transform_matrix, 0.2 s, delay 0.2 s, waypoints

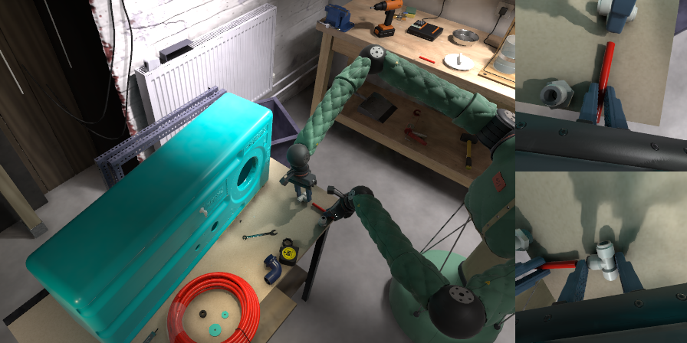R 801 -192 24, -19 18 -97, 68 -68 -26, 40. L 718 -110 16, 35 -35 -87, -71 -71 0, 11. Camera 1086 730 1209, -7 -67 -74, -100 8 2
right matrix: 0.705 0.685 -0.186 0.801 0.710 -0.680 0.183 -0.192 -0.001 -0.261 -0.965 0.024; gripper: 0.040
left matrix: 0.612 -0.708 0.352 0.718 -0.614 -0.706 -0.353 -0.110 0.499 0.000 -0.867 0.016; gripper: 0.011

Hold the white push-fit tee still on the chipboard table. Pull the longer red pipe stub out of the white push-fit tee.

right matrix: 0.711 0.680 -0.181 0.801 0.704 -0.685 0.188 -0.192 0.004 -0.261 -0.965 0.023; gripper: 0.030
left matrix: 0.614 -0.706 0.354 0.715 -0.612 -0.708 -0.352 -0.108 0.499 0.000 -0.866 0.016; gripper: 0.000
